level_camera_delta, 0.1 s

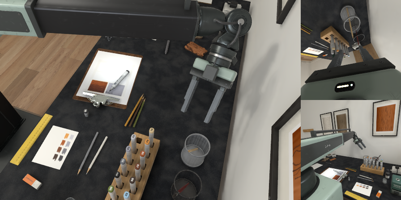R 146 550 354, -32 72 -62, 83 -10 -55, 60. Camera 1534, 3 81 58, 100 -3 0

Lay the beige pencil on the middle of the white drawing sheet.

R500527500498500501500
